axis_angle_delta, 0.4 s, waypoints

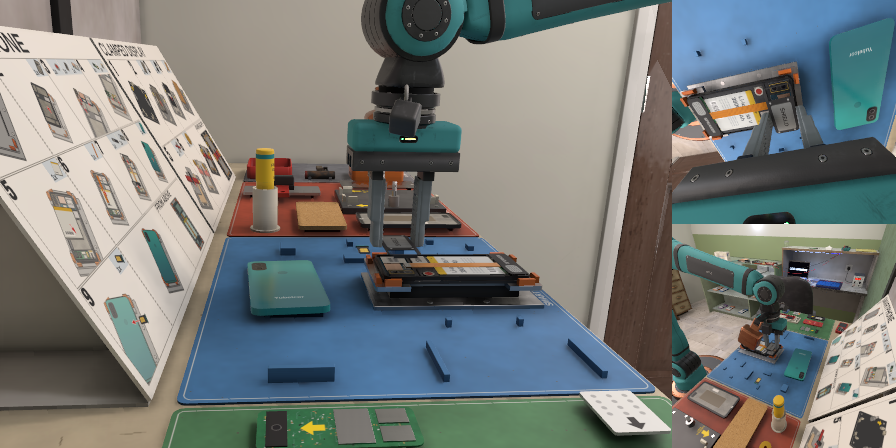R 629 75 63, 0 -1 -100, 100 4 0, 34. Camera 751 679 240, -9 -96 -26, -100 8 3

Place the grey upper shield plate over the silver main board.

position: -0.1 0.1 -1.6; rotation: 0.02 0.05 -1.00 1.5; gripper: 3.1
